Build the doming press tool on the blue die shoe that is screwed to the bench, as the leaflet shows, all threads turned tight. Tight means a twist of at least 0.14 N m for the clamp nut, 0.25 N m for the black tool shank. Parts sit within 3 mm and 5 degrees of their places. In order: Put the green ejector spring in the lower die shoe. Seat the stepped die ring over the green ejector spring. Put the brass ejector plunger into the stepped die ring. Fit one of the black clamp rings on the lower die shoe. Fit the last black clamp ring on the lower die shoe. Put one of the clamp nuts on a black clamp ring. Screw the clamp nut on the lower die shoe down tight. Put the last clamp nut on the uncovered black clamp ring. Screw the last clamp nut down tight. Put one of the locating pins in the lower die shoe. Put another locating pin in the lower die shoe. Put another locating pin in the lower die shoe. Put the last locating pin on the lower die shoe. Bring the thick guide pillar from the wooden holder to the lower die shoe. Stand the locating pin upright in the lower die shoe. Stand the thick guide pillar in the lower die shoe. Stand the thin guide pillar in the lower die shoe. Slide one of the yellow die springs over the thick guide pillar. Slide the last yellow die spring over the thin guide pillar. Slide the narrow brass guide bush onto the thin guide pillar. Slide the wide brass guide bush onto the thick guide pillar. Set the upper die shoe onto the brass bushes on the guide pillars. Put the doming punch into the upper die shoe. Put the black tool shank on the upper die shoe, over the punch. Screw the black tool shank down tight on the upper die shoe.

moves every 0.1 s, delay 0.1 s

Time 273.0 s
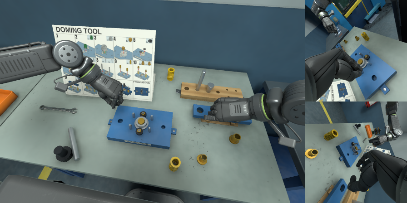C554 R554600302502593538400500507016t514519590i514559592m505536562r492534555l482532550e630552236 L470604318500600500405500530000t512466603i520461605m505460605r492466551l482467546e388553286 E509553

R542487498484520503500
R539492498484520504500
R534498498484520504500
R527507499485520505500 Li500499500
R519515500485519506500
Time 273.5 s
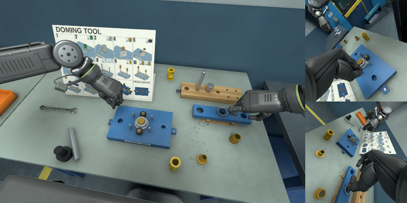C554 R570596300505599516406499534016t514519590i514559592m505536562r492534555l482532550e631552226 L470604318500600500405500530000t512466603i520461605m505460605r492466551l482467546e388553286 E509553

R512517500488516505500
hold
R502505499497505501500
R500501499499502500500
hold
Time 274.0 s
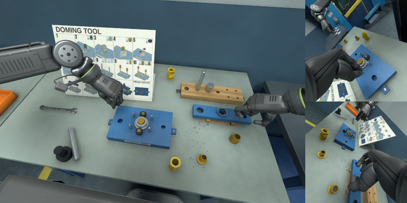C554 R575601300500600500414500551016t514519590i514559592m505536562r492534555l482532550e631553224 L470604318500600500405500530000t512466604i520461605m505460605r492466551l482467546e388553286 E509553

hold
B499501501
B495508510
B487520527
B479533544
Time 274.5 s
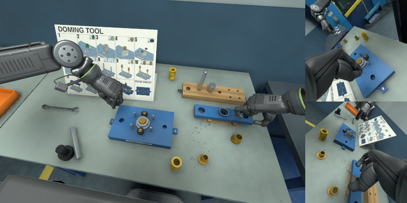C554 R575601300500600500415500552016t514519590i514559592m505536562r492534555l482532550e630553223 L469604318499600500405499530000t512466604i520461605m505460605r492466551l482467546e388553287 E509553

B472542556
B470545560
B472542556
B478533544
Lt499497499 B486520527
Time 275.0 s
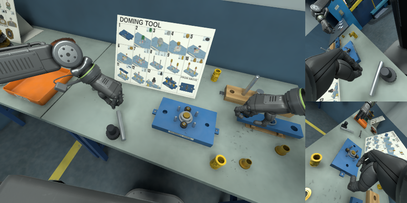C554 R576600300501600500415501552016t514519590i514559592m505536562r492534555l482532550e636553223 L471605318501600500405500530000t512466604i520461605m505460605r492466551l482467546e394553289 E509553

hold
hold
hold
hold
hold
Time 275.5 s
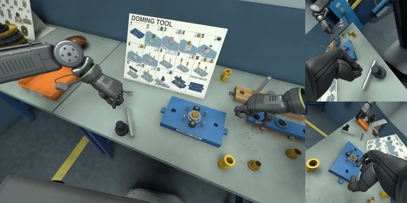C554 R575601300500600500415500552016t514519590i514559592m505536562r492534555l482532550e630553224 L470604318499600500405500530000t512467604i520461605m505460605r492466551l482467546e387553286 E509553

hold
hold
hold
Li501498500
Lt499501500i501493502
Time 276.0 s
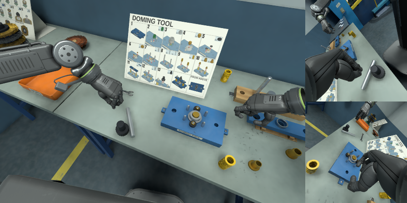C554 R575601300500600500415500552016t514519590i514559592m505536562r492534555l482532550e631553225 L470604318500600500405500530000t512467604i520461605m505460605r492466551l482467546e388553286 E509553

Lt499513503i502478504m499507488r500500501
Lt498532502i498463502m499509472r500500502l501500501
Lt497538499i494460498m500503464r500500503
Lt501530497i494470496m501496473l500500501
Lt502517497i496481496m501496489r500500502l500500501
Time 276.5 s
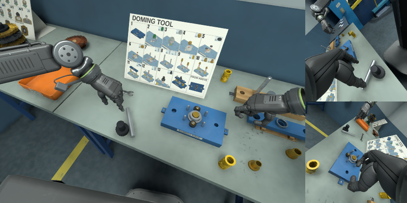C554 R576601300500600500415500552016t514519590i514559592m505536562r492534555l482532550e631553225 L470604318500600500405500530041t510500605i517424608m504468571r492466553l482467547e388553286 E509553

Lt502508498i497491497m501498497l500500501
Lm501499498r500500501l500500501
L500500499500499500500t501499501i499502501r500501501l500500502
L503508501497495501500t501493501i500508499
L507518502494489501500t501489498i500512494
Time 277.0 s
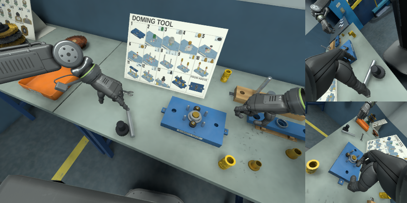C554 R576601300500600500415500552016t514519590i514559592m505536562r492534555l482532550e631553225 L470605318500600500404500530059t512510603i513414605m505464563r492466555l482467549e388553286 E509553

L511528504491484502500t500488494i499512488
L513534505489481502500i500510488
L514537506488479501500i501509493
L514539506488478500500i500503497
L514540506488477500500t499504489i500503499
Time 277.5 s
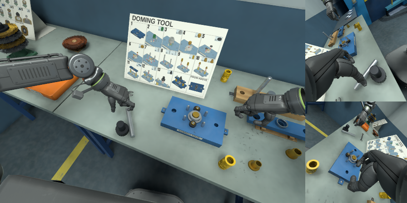C554 R575601300500600500415500552016t514519590i514559592m505536562r492534555l482532550e631553225 L475616320499599486400500507031t513492606i513433592m506464563r492467555l482467550e391557290 E509553

L513541506488478499500t499499488e512514512
L510538505489481499500t500491491
L506534503492484498500t500498500i500503500
L503523501495489499500t500502500i500500501
Lt501497498
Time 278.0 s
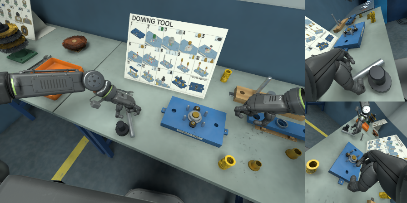C554 R575601300500600500415500552016t514519590i514559592m505536562r492534555l482532550e631553224 L479632322506595471402500480027t513490593i513436591m506464563r492467555l482467550e396562295 E509553

Lt500494496i500502499m500500499
Lt500500498i500500499m500499500
Lt500499500
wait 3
L501500499
hold
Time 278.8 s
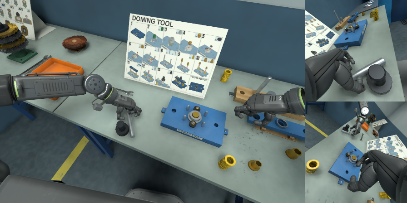C554 R575601300500600500415500552016t514519590i514559592m505536562r492534555l482532550e631553224 L480634322507595470403500477024t513486591i513436591m506463563r492467555l482467550e396564295 E509553

hold
hold
L499508499t500498500i500502501
L498515499t501495500i501504501
L498518499i501505500
L499514499i501505500
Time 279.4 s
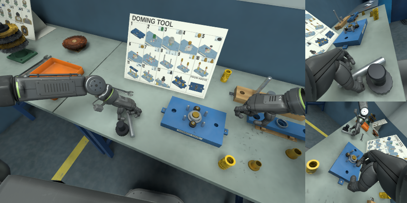C554 R575601300500600500415500552016t514519590i514559592m505536562r492534555l482532550e631553225 L480636322507595470403500477021t513484591i514438592m506463563r492467555l482467550e397565295 E509553

Li500505500
L500503499t500498499i500505500
Lt500497500i500505500
L499502499t500496500i500505500
Li501505500
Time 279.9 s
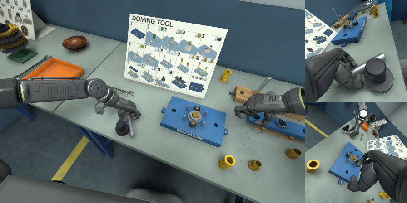C554 R575601300500600500415500552016t514519590i514559592m505536562r492534555l482532550e631553225 L480639322507595470403500477013t514480590i515445592m506463561r492467555l482467550e397566296 E509553

Lt500501500i501505500
Li501505500
Lt501494498i501504498m500500501
Lt501488495i501508494m500500498r500500498l500500498
Lt501484493i502512491l501500498
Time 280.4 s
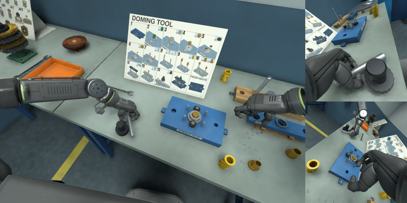C554 R575601300500600500415500552016t514519590i514559592m505536562r492534555l482532550e631553225 L480639322507595470403500477009t514478591i516451592m506463561r492467555l482467550e397566296 E509553

Li502512492m500500497r500500498
Lt501487494m500500498r500500498l501500498
Lm500500498r500500498
Lm500500498r500500498l500500498
L500496498
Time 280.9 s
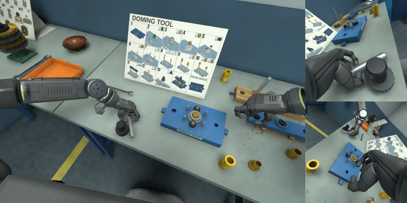C554 R575601300500600500415500552016t514519590i514559592m505536562r492534555l482532550e631553224 L480639322507595470403500477008t516476591i521449592m506462557r492467551l483467546e397566295 E509553

L501492499i497514491m500500498r500500498l500500498
L504487500
L506482501t503488494i499515490m500500498r500499498l500499498
L508479501
L509478501
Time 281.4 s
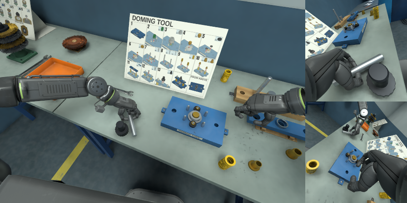C554 R576601300500600500415500552016t514519590i514559592m505536562r492534555l482532550e631553224 L481636322507595470403500477007t515476591i515449592m506462554r492466549l482466544e397565295 E509553

L507483501
Li502514491m500500499r499499499l500499499
hold
hold
hold
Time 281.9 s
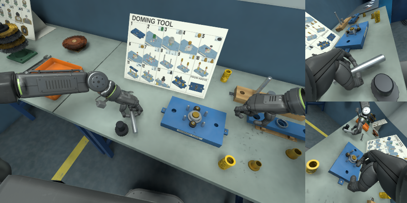C554 R575601300500600500415500552016t514519590i514559592m505536562r492534555l482532550e631553224 L483631323507595470403500477007t515476591i516449592m506462553r491465547l482465543e398564296 E509553

L501492499503501500500e500494501
L503485499507503501500e500487502
L511478500514505503500e503484505
L519476500519506504500e507481509
L526477501522507505500e512482513
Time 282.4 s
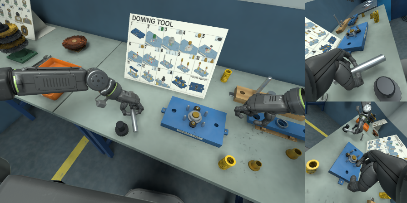C554 R576601300500600500415500552016t514519590i514559592m505536562r492534555l482532550e631553224 L485627323504598479402500480007t515476591i516449592m506462553r491465547l482465543e398561297 E509553

L529478502523507504500
L531479502524508504500
L531480502524508503500
L530481502525508503500
L529481502525508502500
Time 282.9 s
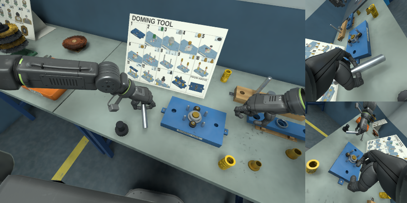C554 R575601300500600500415500552016t514519590i514559592m505536562r492534555l482532550e631553224 L496619325498599511400499490007t515476591i517449592m506462553r491465547l482465543e404555302 E509553

L529482502525508501500
L529482502525508501500
L529482502524508500500
L529482502525508500500
L529483502525508499500
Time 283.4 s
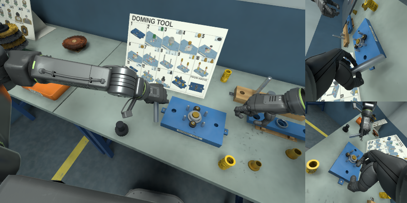C554 R575601300500600500415500552016t514519590i514559592m505536562r492534555l482532550e631553224 L508612328499590544400499501007t515476591i517449592m506462553r491465547l482465543e412554308 E509553

L529484502525508499500t502488495i502515490r500499500
L528484502524508498500
L527485503524508498500e522509509
L525489502524508497500e520513507
L522495502525508497500e517518505
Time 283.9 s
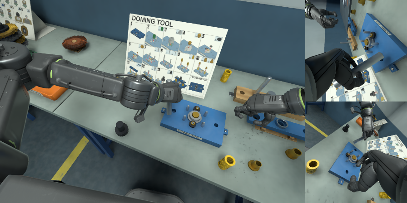C554 R575601300500600500415500552016t514519590i514559592m505536562r492534555l482532550e631553224 L520606330507570571401499512007t516476591i515450592m506462553r491464547l482465543e420558312 E509553

L517504501525508496500e511526501
L512511500524507496500e506531498
L506518499520506496500e501532495
L502521498515505497500
L499517498510503498500t499488494i503513491
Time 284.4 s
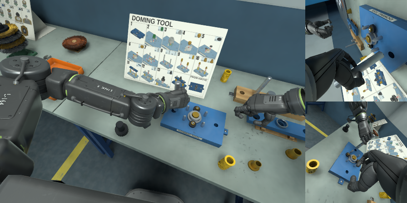C554 R575601300500600500415500552016t514519590i514559592m505536562r492534555l482532550e631553224 L527607331518544588402499521007t517476591i515450592m506462553r491464547l482465543e425567313 E509553

hold
L498504499502501500500
hold
L499499499
hold
L499499499501500501500
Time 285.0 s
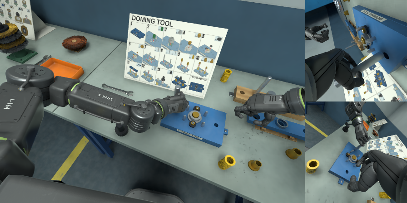C554 R575601300500600500415500552016t514519590i514559592m505536562r492534555l482532550e631553224 L527611331521538590403499523007t516476591i515450592m506462553r491464547l482465543e424573311 E509553

L499500499502500502500
L499500499503500503500
L499500499504500503500
L499500499505500503500
L499501498505500503500
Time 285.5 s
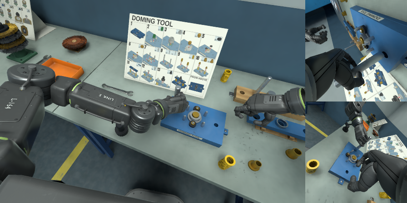C554 R575601300500600500415500552016t514519590i514559592m505536562r492534555l482532550e631553224 L527611331520536591403495523007t516476591i515450592m506462553r491464547l482465543e425572311 E509553

L499501498504500503500
hold
hold
Lt498488494i503514490
hold
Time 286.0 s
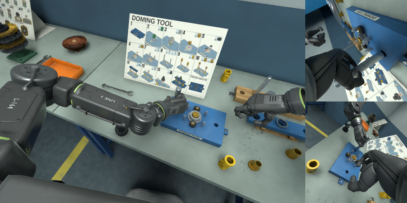C554 R575601300500600500415500552016t514519590i514559592m505536562r492534555l482532550e631553224 L527612331519532593403491523007t516476591i515450592m506462553r491464547l482465543e426573312 E509553

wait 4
L498498499
hold
hold
hold
L501500499
L502500499
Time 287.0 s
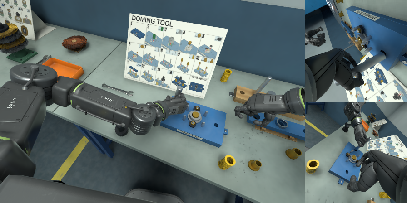C554 R575601300500600500415500552016t514519590i514559592m505536562r492534555l482532550e631553224 L527611331519532593403491523007t515476591i516450592m506462553r491464547l482465543e426573312 E509553

L504500500
L504500500
L503500500
L501500499
L500500499
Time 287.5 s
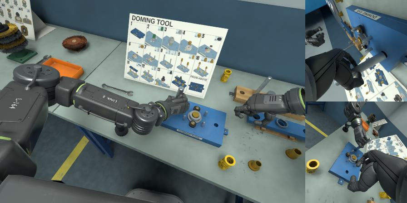C554 R575601300500600500415500552016t514519590i514559592m505536562r492534555l482532550e631553224 L528612332519532593403491523007t515476591i516450592m506462553r491464547l482465543e428573312 E509553

L499501499
L499502499
L499503499
hold
L499502498
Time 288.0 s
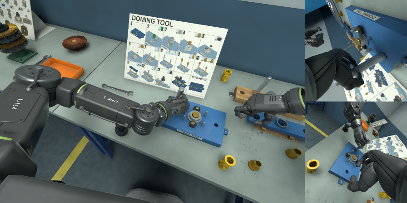C554 R575601300500600500415500552016t514519590i514559592m505536562r492534555l482532550e631553224 L528613332519532593403491523007t515476591i516450592m506462553r491464547l482465543e428574312 E509553

hold
hold
hold
hold
L497499499501500498500
L496499498501500496500
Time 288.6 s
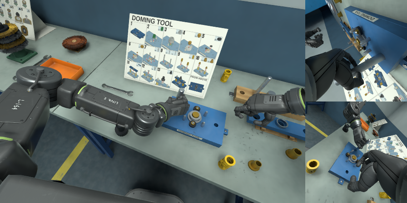C554 R575601300500600500415500552016t514519590i514559592m505536562r492534555l482532550e631553224 L528614331519532593403491523007t515476591i516450592m506462553r491464547l482465543e428575312 E509553

L495499498501500494500
L495498498501500494500
L495499498501500494500
L495499498501500495500
L497501498501500496500
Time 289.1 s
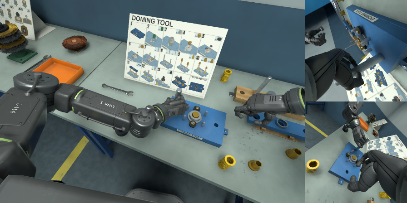C554 R575601300500600500415500552016t514519590i514559592m505536562r492534555l482532550e631553224 L527614331521530593403498523007t515476591i516450592m506462553r491464547l482465543e425577310 E509553

L498503499
L499505499e501502500
L499506499
L499507499
L499506499
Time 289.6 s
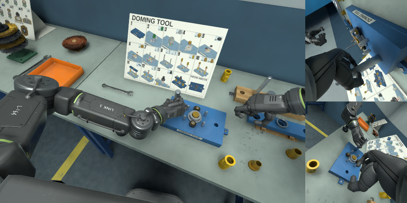C554 R575600300500600500415500552016t514519590i514559592m505536562r492534555l482532550e631553224 L527615331522528593403501523007t515476591i516450592m506462553r491464547l482465543e424579309 E509553

L499505499
L499504499
hold
hold
hold
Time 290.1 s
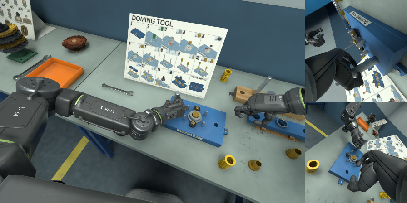C554 R575600300500600500415500552016t514519590i514559592m505536562r492534555l482532550e631553224 L527617331522528593403501523007t514476591i516449592m506462553r491464547l482465543e424581309 E509553

hold
Rt500498503i499504504m500500504
Rt500491510i500513511m499504519
Rt500480513i501523512m499524537
Rt500476509i505522507m500546536
Rt500481503i505514501m501544521
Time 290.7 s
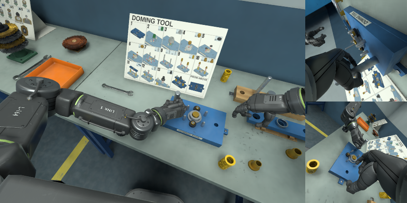C554 R575600300500600500415500552047t514504603i515580605m504549593r492534555l482532550e631553225 L527617331522528593403501523007t514476591i516449592m506462553r491464547l482465543e424581309 E509553

Rt499490500i504506499m501530505
Rt499496499m501513500
Ri501501500
Rm500502500
hold
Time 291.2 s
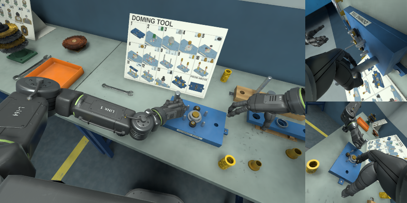C554 R575600300500600500415500552081t513490603i520590604m505589605r492534555l482532550e631553225 L527617331522528593403501523007t514476591i516449592m506462553r491464547l482465543e424581309 E509553

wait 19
Lt501488495
hold
hold
R507498508500502500500t499511502i500495501m500495500 L499501499t501494498i501508496
R516497519500504500500t499517502i500489501m500489500 Lt500499500i500501500
R528496533500507500500t500516501i500487501m500488500 L499500499t500501500i500499500
R536495542500509500500t500511500i500489500m500488500 Lt500502500i500498500
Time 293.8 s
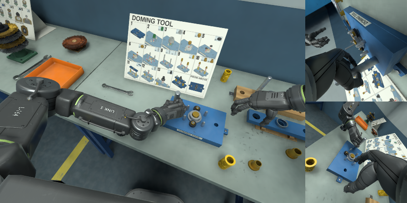C554 R579600303500600500416500554066t512502605i520580606m505581605r492534555l482532550e631553226 L527618331522528593403501522008t514476591i516448592m506462553r491464547l482465543e425581309 E509553

R542494548500511500500t500510500i500490500m500488500 L499499498t500503500
R545493550501512500500t500508500i500490500m500488500 L498499495t500503500i500498500
R546493551501512499500t500506500i500489500m500488500 L497498489t499508499i499491499m500501504r500500501l500501503
R546493551501512499500t500504500i500495500m500495500e492494535 L495497483t498510500i498487499m500500505r500502505
R545493552501512499500t500503500i500495500m500496500 L494495476t499506499i498490499m500500505r500501504l501502505
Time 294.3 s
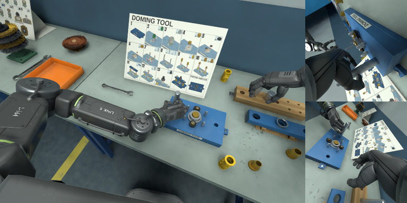C554 R596598322499600499425500566035t513515605i520563606m505563605r492534555l482532550e630552235 L526617329522528593403501523018t513483591i515442592m506463555r491464548l482465544e424581308 E509553

R545493552501512499500i500497499 L492494474499500500500m500500505l500500503
R545493552501512499500t501506499i500495499m500495499r500500498l500501499 L487493483494499501500m499501504r500500502l500500502
R544495550501511499500t500502500i500499500m500499500r499500500l500501500 L482492497488499503500m499500503l500500501
R536503541501510499500r500500501 L477492508483498504500m500500502r500500502l500500501e479468502
R526513530501509499500l500500501 L474491514480498504500r500500502l500500501
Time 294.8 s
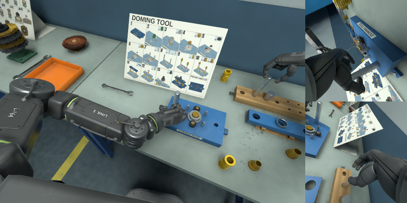C554 R615596343499600499436500577027t513520604i520559605m505559605r491534555l482533550e625551251 L522615323521536591402500522026t513488590i513434591m505463561r491466553l482466548e421581307 E509553

R514522517t500499500 L472491516478498504500
R506525507 L471490516477498504500
R501520502 L471490516476498504500r500501501l501500501
L471490517476498504500
L472491517477497504500
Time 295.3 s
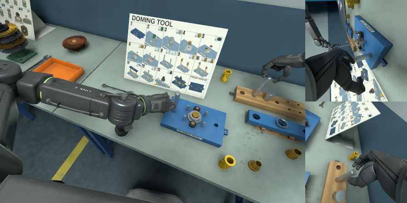C554 R620604348499600500441500581029t513518605i520560605m505560605r492534556l482533550e622554259 L511613329515563576402500519026t513488590i513434591m505463562r491466555l482466549e411565306 E509553

R499500499 L472491517477497504500l500501500
L472491517477497504500
L472491518476498504500
L472490519476497503500e504447495
L472490520477496503500e504459495
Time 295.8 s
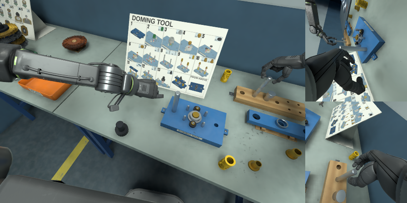C554 R620605349500600500441500581029t513518605i520560605m505560605r492534556l482533550e622555259 L500611336509584553401500517026t513488590i513434591m505463562r492467555l482467550e406546304 E509553

L472490521477496503500e498483495
L472491519477497503500e495503497
L473492517476498502500e494515499
R499499499 L473492516476499502500e498516502
L473493516476499502500e503513505
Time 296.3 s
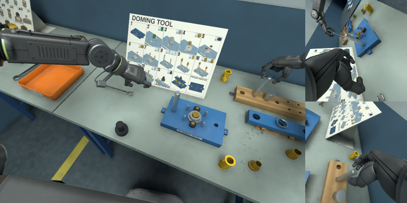C554 R620605349500600500441500581029t513518605i520560605m505560605r492534556l482533550e622555259 L488608343502597524401499512026t513488590i513434591m505463562r492467555l482467550e405539302 E509553

L474493516478499502500
L481495511484499501500
hold
L496498501
hold
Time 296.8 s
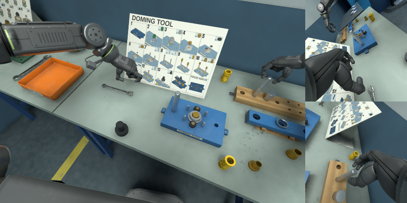C554 R620605348500600500441500581029t513518605i520560605m505560605r492534556l482533550e622555258 L481606348500600501401500511026t513488590i513434591m505463562r492467555l482467550e406543303 E509553

hold
hold
R499513499t500506500i500495500m500495500
R499525498
R499525498t500505500i500494500m500495500
Rt500505500i500494500m500495500
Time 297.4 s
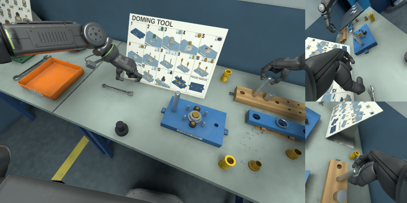C554 R620608348500600500441500581021t513522605i520556606m505556605r492534556l482533550e622556259 L480606348500600500401500511026t513488590i513434591m505463562r492467555l482467550e406543303 E509553

R499505499t500505500i500494500m500495500
Rt500505500i500494500m500494500
Rt500500499i500499500m500494500
Rt500500499m500494499
Rt501508498i499495498m500498498r500500499l500500499
